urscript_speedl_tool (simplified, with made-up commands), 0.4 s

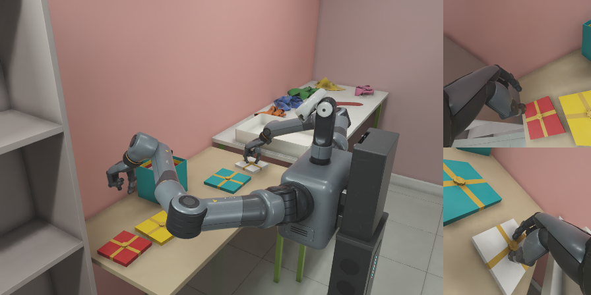R 164 915 1833, 1 100 0, -94 1 34, 16, tips 16 24 124, 25 69 125, 6 44 75, -13 40 66. L -340 705 1186, 0 100 0, 94 0 -34, 17, tips 16 -23 123, 26 -69 125, 6 -44 74, -13 -40 66. Base. Camera 1698, 0 42 91, 100 -1 0

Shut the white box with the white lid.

right: speedl(in_tool([0.000, 0.000, 0.000, 0.00, 0.00, 0.00]), a=5)
right: rq_move(232)
right: set_thumb([0.001, 0.006, -0.001])
right: set_index([-0.003, -0.015, 0.000])
right: set_middle([0.000, 0.000, 0.000])
right: set_ring([0.000, 0.000, 0.000])
left: speedl(in_tool([0.000, 0.000, 0.000, 0.00, 0.00, 0.00]), a=5)
left: rq_move(210)
left: set_thumb([0.000, 0.000, 0.000])
left: set_index([0.000, 0.000, 0.000])
left: set_middle([0.000, 0.000, 0.000])
left: set_ring([0.000, 0.000, 0.000])
set_base([0.000, 0.000, 0.000])
